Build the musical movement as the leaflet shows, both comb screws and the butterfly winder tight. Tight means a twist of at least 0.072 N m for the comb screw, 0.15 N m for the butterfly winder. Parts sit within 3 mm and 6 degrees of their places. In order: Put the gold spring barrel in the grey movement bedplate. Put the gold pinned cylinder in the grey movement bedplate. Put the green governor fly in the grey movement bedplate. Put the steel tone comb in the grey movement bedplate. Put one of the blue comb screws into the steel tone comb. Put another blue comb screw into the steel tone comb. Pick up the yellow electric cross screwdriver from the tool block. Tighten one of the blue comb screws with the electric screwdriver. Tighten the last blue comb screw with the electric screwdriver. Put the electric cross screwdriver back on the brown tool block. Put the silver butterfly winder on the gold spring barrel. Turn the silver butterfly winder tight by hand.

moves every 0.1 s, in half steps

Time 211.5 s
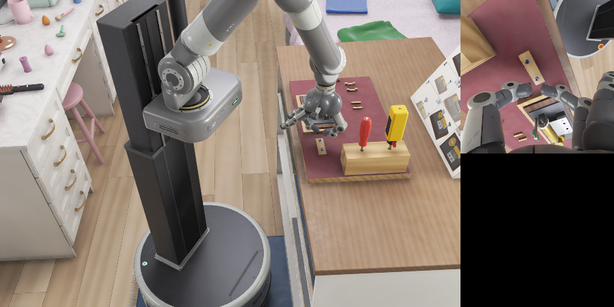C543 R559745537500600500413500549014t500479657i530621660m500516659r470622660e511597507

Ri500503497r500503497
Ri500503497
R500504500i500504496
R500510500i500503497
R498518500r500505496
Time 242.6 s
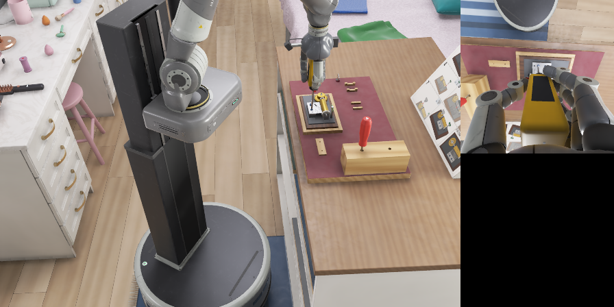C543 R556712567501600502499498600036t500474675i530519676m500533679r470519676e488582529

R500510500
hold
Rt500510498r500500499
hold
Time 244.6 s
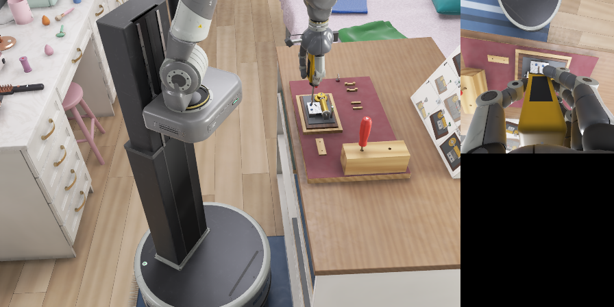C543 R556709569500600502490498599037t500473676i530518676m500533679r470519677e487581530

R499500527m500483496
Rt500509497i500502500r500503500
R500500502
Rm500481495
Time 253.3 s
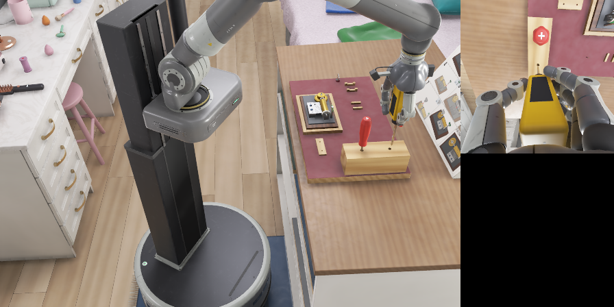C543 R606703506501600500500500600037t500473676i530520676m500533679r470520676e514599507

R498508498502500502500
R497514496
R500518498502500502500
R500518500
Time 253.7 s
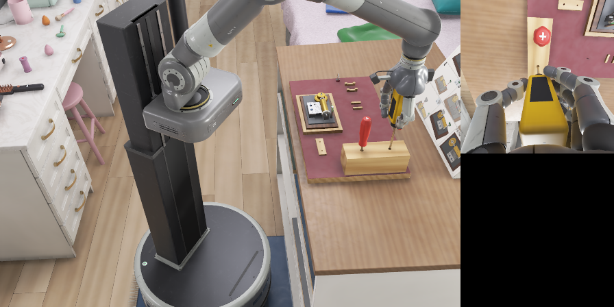C543 R606706506499600502500498600037t500473676i530520676m500533679r470520676e515600506

R498522500
R498530500
R500542500
R500552500
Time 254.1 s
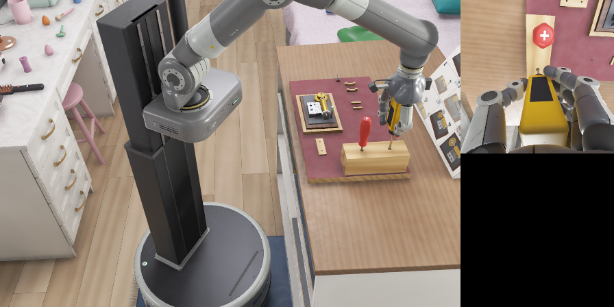C543 R606714506499600502500498600037t500473676i530520676m500533679r470520676e517603505

R500548500
R498536500
R498522500
R498518500t500508497i500500501m500484496
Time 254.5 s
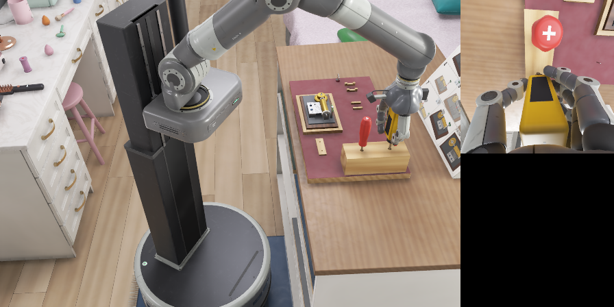C543 R606721506499600502500498600037t500473676i530520676m500533679r470520676e520606504

R500510500t500503499i500500501m500494499
Rt500499500i500501500m500501500
Rt500498500i500503500m500502500r500503500
Rt500497500i500504500m500503500r500504500
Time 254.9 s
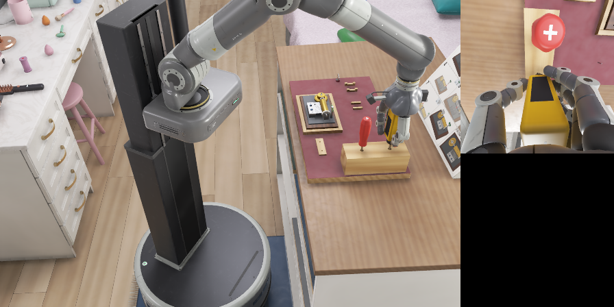C543 R606722505499600502500498600041t500471676i530520676m500536679r470520676e520606503

Rt500496500i500506500m500504500r500505500
Rt500488500i500516501m500511499r500516501
Rt500483500i500525501m500517499r500526501
Ri500525501m500516499r500528501
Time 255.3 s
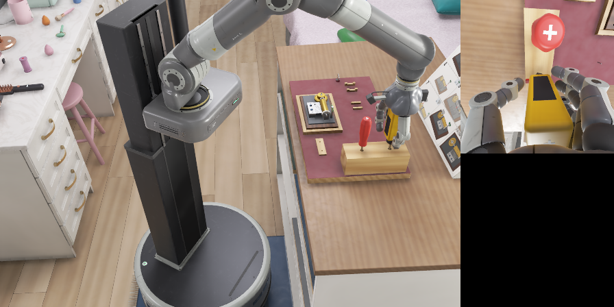C543 R606722506499600502500498600067t500459676i530539677m500549678r470540677e520606503

Ri500513501m500505500r500515501
Ri500502501m500496500r500502501
Rm500492500r500496500
Rm500493500r500496500
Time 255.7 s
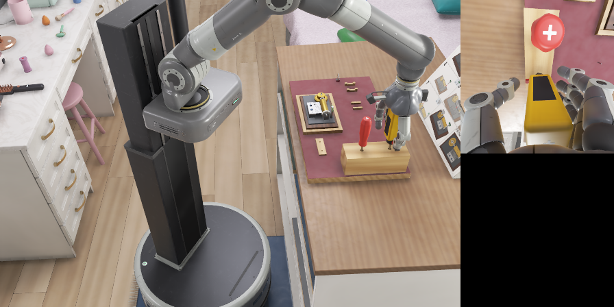C543 R606722506499600502500498600071t500453676i530546678m500548678r470546678e520606503

hold
hold
Rr500499500
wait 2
R500486500
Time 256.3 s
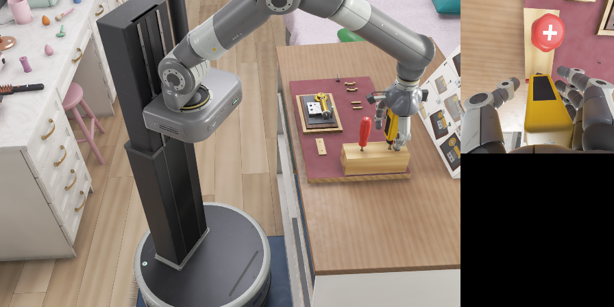C543 R606722506499600502500498600068t500453676i530545678m500545678r470545678e520606503

R500466500
R500446500
R498436500
R498430500
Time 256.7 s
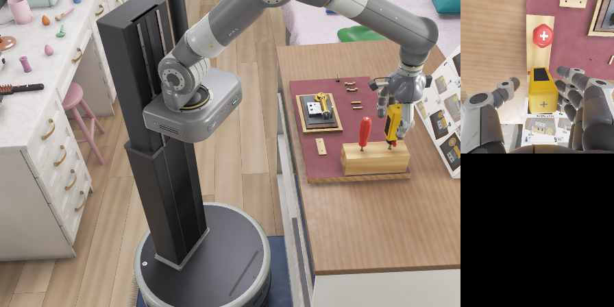C543 R606709506500600502500498600068t500453676i530545678m500545678r470545678e516602505

R500430500
R500432500
R500436500
R500460500498500500500
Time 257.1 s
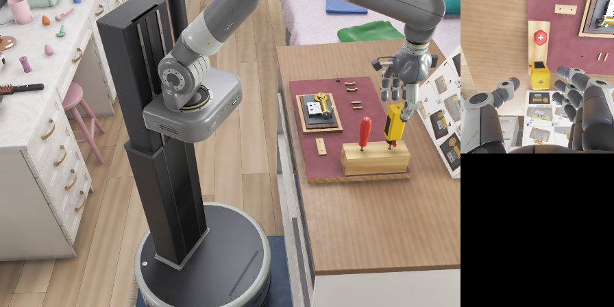C543 R606693506500600502500498600068t500453676i530545678m500545678r470545678e512597507

R500484500496500501500
hold
hold
hold
hold
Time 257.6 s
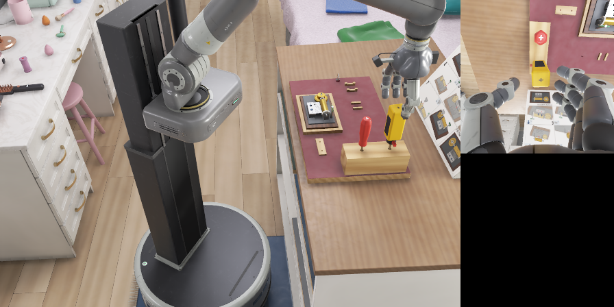C543 R606692506500600500500500600068t500453676i530545678m500545678r470545678e511597508

hold
Rt500493502i500511501m500506501r500511502
Rt500478504i500533501m500521503r500534501
Rt500463502i500564488m500533502r500564488
Rt500462498i500557485m500533499r500557484
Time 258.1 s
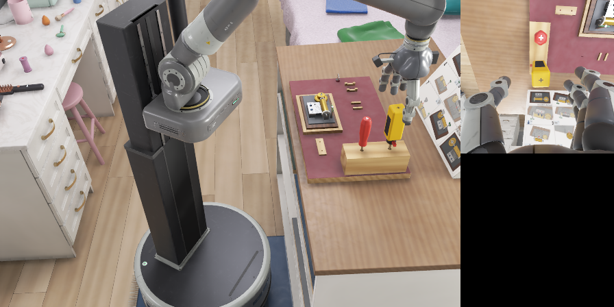C543 R606692506500600500500500600121t500427680i530593676m500571681r470593676e511597508

Rt500476497i500538484m500526497r500538484
Ri500518487m500514497r500521486
Rt500492497r500512491
Rt500496498
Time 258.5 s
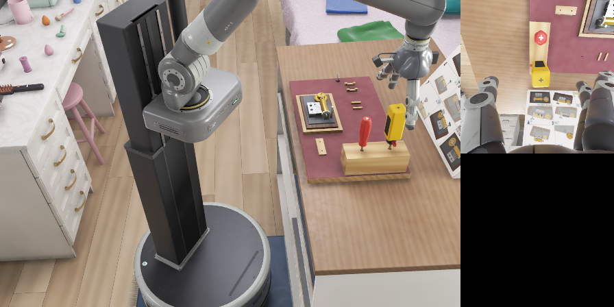C543 R606692506500600500500500600152t500409676i530617664m500590678r470623659e511597508

R500500502t500502499i500508493m500496500
R498490509t500511500m500488500
R496482521t500512500m500489500
R492488553t500510499m500490499
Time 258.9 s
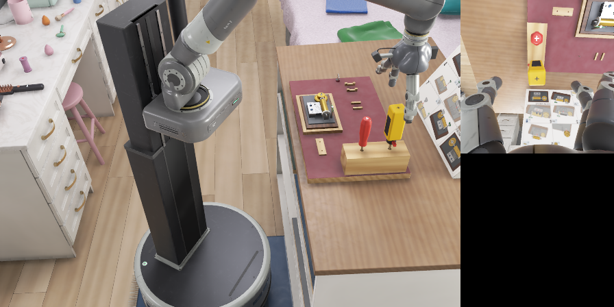C543 R605690509500600500500500600136t500419676i530621660m500578679r470624657e511596509

R490496584t500508499m500490499
R488500602t500507500m500489500
R485502611t500506500m500488500
R483502609t500507500m500488500
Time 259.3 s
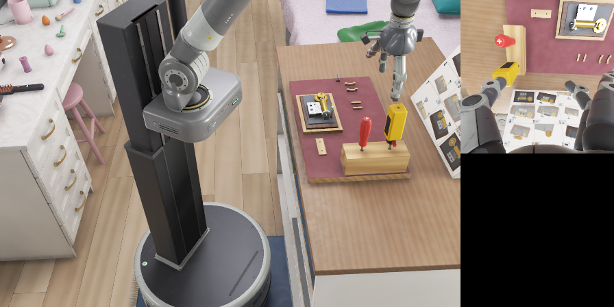C543 R602689532500600500500500600114t500427676i530622660m500564678r470624657e509594516

R483502609500502500500t500507500m500488500
R485502611t500508500m500488500
R485502611t500508500m500488500
R485502609t500509500m500488500
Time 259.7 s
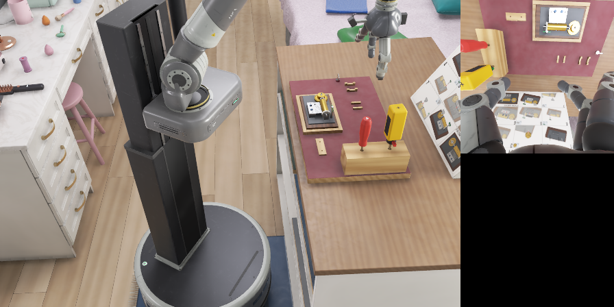C543 R599689557500600500501500600091t500436676i530622660m500550678r470624657e510593525

R485502609t500509500m500488500
R485504609t500510500m500488500
R485502611t500510500m500495500
R485502611t500509500m500495500
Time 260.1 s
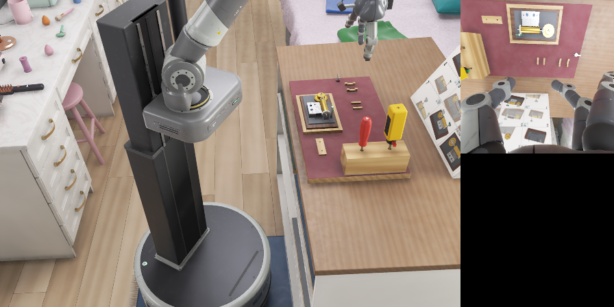C543 R596689582499600500501500600069t500446676i530622660m500539678r470624657e513595534

R485502609t500511500m500496500
R483502609500502500500t500511500
R485504609t500512500
R485508609t500502499m500495499
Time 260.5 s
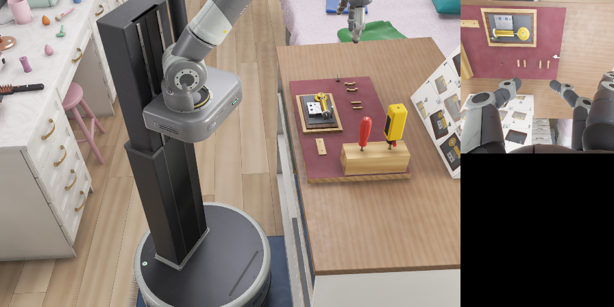C543 R592690607499600499502501600053t500458676i530622659m500535678r470624657e517600546

R486518603t500509498i500499500m500484496r500497502
R489540586t500502500i500503497m500498500r500500499
R491560565t500510498i500501499m500492498r500497502
R495574538t500502501i500505496m500509502r500503498
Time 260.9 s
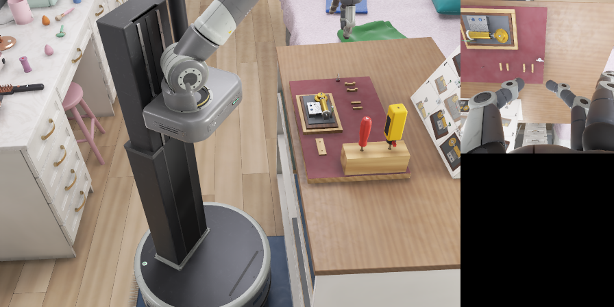C543 R590700625499600499502501600038t500464675i530619662m500526676r470622658e522608557

R497582517i500505496
R499586504t500498501
R500588500i500503497
R500588498
